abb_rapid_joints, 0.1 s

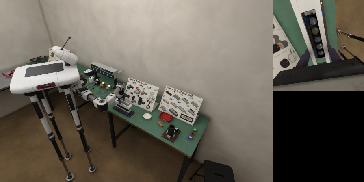R joints 75 93 -89 125 -87 91 -70, 622 -92 118, -2 -2 -100, -87 -49 3, 58. Torso joints 675. Base. Camera 198 -1441 1247, 34 75 -57, 91 -41 0
MoveAbsJ [75.1,92.7,-88.8,124.7,-86.9,91.0,-69.6], vmax, fine, tool0;
g_MoveTo 58.1;
Set_torso [675.2];
Set_base [0.0,0.0,0.0];

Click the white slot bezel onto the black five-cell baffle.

MoveAbsJ [75.5,91.9,-90.5,125.2,-88.5,90.1,-69.6], vmax, fine, tool0;
g_MoveTo 48.2;
